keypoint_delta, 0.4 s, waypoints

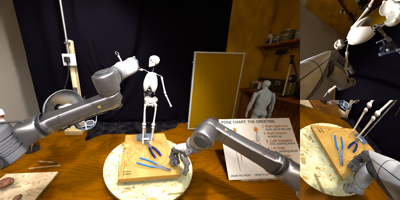R 139 458 471, 3 100 -8, -51 8 86, 51, tips 13 18 134, 25 88 136, 6 83 136, -11 84 131. L -111 -2 639, -30 -8 95, -87 44 -24, 14, tips 16 -33 134, 24 -61 133, 6 -65 135, -11 -66 131. Base. Head 0 15. Camera 544, 0 26 97, 100 0 0

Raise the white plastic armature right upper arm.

R499526505509493489514502481t500500500i499487500m501506501r500500500 L501519502507493502500497499t500500500i501505499m500500500r500500500 B500500500
